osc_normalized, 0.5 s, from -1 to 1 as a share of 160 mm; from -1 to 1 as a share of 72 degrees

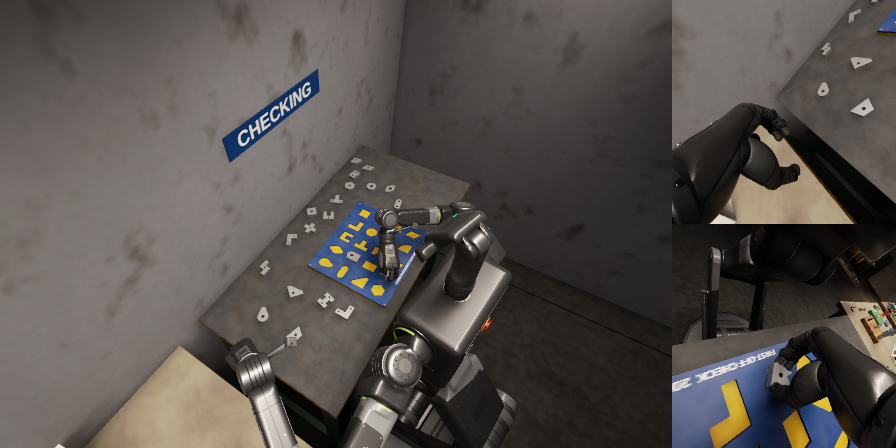R 270 -158 888, 2 4 -100, -74 68 1, 23, tips 15 26 124, 24 65 125, 6 64 126, -10 43 56, -22 41 51. L 331 420 1067, 0 0 -100, -98 18 0, 44, tips 15 -17 124, 24 -76 125, 7 -76 125, -10 -40 66, -21 -39 59. Base. Camera -86 518 2050, 44 -48 -76, -75 -66 -3

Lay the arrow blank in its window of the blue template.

[0.005, 0.002, -0.041, 0.003, 0.005, -0.007, 0.82, 0.000, 0.000, 0.000, 0.000, 0.000, 0.000, 0.000, 0.000, 0.000, 0.000, 0.000, 0.000, 0.000, 0.000, 0.000, 0.000, 0.000, 0.000, 0.000, 0.000, 0.000, 0.10, 0.000, 0.000, 0.000, 0.000, 0.000, 0.000, 0.000, 0.000, 0.000, 0.000, 0.000, 0.000, 0.000, 0.000, 0.000, 0.000, 0.000, 0.000]
